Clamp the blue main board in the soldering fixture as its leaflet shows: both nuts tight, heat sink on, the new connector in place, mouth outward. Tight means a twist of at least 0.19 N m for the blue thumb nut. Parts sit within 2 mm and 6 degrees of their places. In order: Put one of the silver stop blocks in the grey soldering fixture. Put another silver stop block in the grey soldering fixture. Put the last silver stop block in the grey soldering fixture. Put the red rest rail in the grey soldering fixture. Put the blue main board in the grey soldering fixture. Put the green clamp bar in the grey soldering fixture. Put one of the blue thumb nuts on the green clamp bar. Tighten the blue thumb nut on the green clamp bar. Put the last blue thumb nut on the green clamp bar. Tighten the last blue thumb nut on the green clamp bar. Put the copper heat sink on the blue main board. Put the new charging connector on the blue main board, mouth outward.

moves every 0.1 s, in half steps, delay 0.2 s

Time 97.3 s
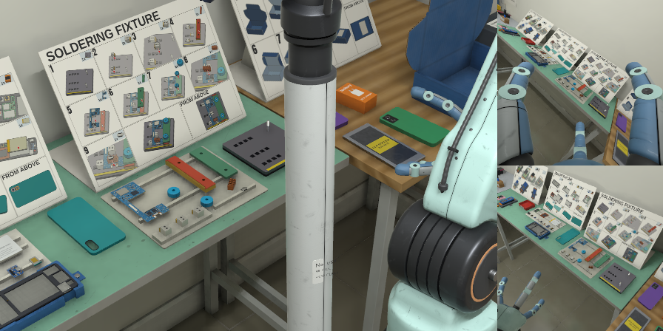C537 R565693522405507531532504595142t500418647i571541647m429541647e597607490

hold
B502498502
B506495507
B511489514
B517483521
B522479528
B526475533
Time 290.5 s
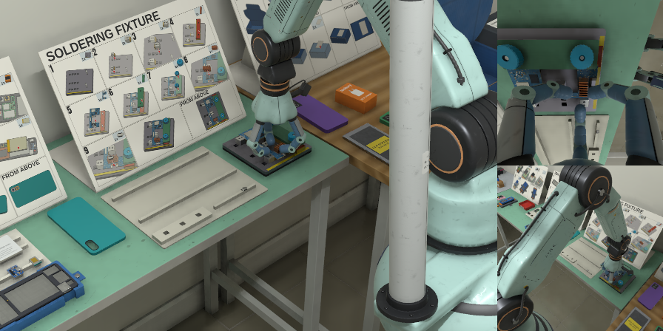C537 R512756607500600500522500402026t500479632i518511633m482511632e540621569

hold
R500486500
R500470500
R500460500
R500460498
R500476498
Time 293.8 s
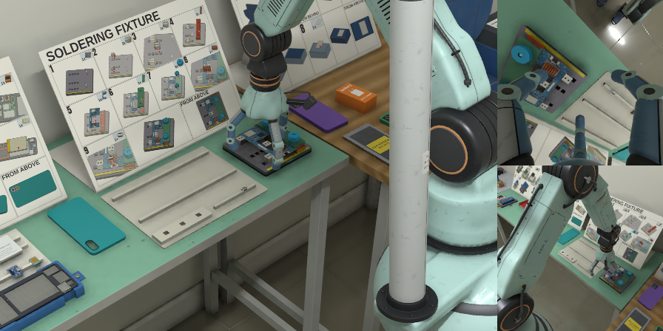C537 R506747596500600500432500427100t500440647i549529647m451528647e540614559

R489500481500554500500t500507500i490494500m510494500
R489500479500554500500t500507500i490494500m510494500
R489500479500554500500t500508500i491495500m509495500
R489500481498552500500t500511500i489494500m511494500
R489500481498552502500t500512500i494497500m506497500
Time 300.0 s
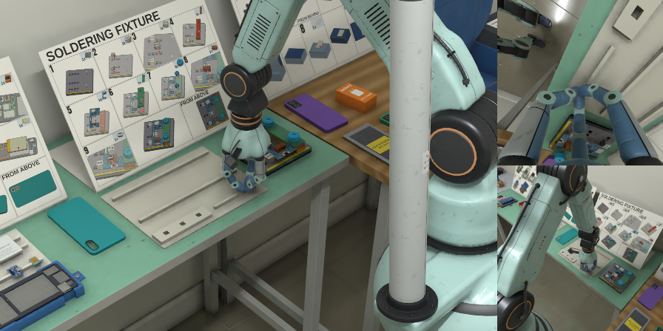C537 R498756578500600500433500575000t500494645i508503647m492503647e531617555

R500476500
R500474500
R500484500
R500494500
hold
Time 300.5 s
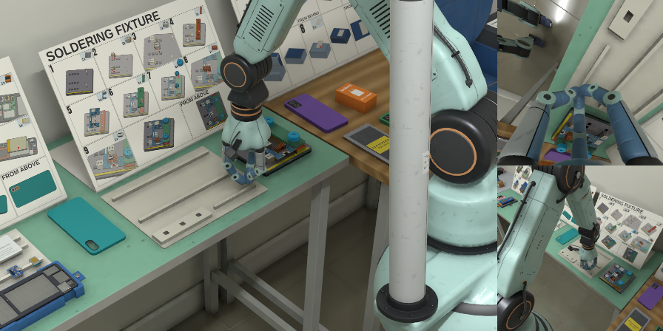C537 R498751578500600501433500574000t500494645i508503647m492503647e534614552

hold
R517492519500500504500
R537484544502500506500
R558488567506500508500
R571498582509500510500
R571502582509500510500
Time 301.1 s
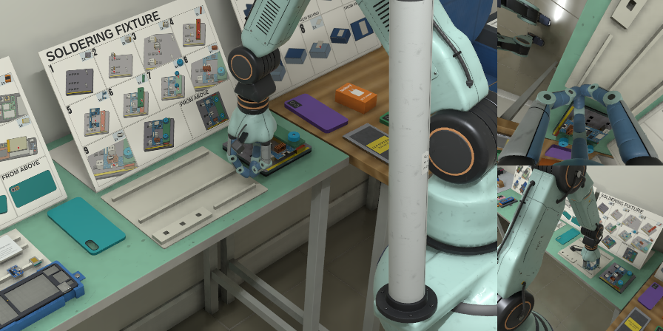C537 R503749585497600502433497574000t500494645i508503647m492503647e540612555

R564504574508500508500
R547512555506500506500
R530518534504500504500
R515514517
hold
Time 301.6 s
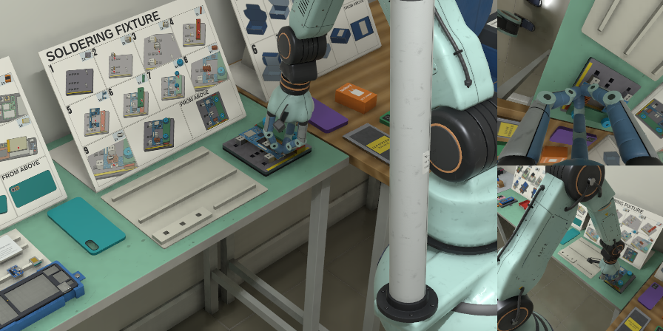C537 R519751604489599508434487574000t500494645i508503647m492503647e548613564

hold
R500500500
hold
hold
R500502500
R498504500502500500500
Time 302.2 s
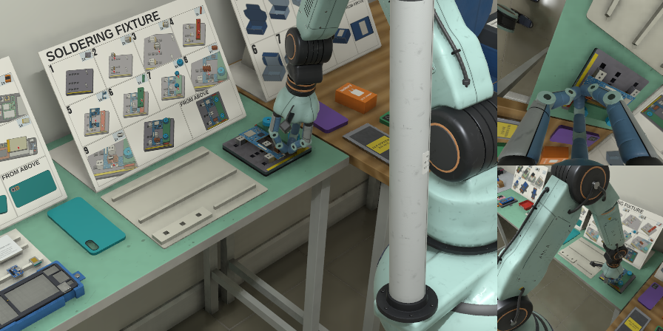C537 R520752606489599509434486574000t500494645i508503647m492503647e548613565

R498506500
R500506500
R500506500
R500504500
R500504500
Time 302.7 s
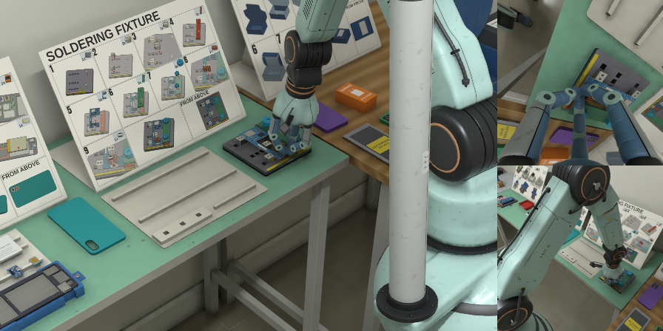C537 R520753606489599509434486574000t500494645i508503647m492503647e547614565

hold
R500502500
R500500500
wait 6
R498500498
R500500500
R502500502
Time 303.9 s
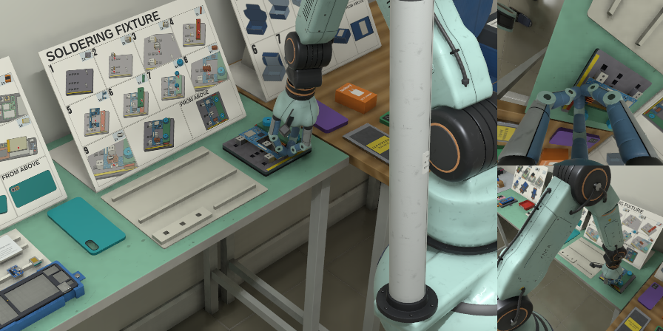C537 R520754606489599510434485574000t500494645i508503647m492503647e547614566

hold
hold
R500502500
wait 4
R500504500
hold
R500500500
hold
hold
